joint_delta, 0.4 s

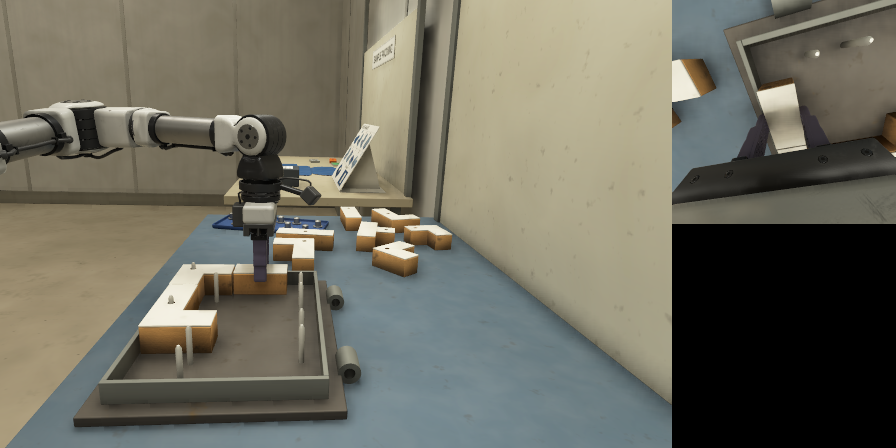R joints -86 96 88 114 84 90 -29, 636 216 52, 0 0 -100, 1 -100 0, 43. Torso joints 606. Base. Camera 699 -495 316, 8 96 -25, 100 -8 3

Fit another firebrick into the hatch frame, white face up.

R500500501500501499496515 B500500500
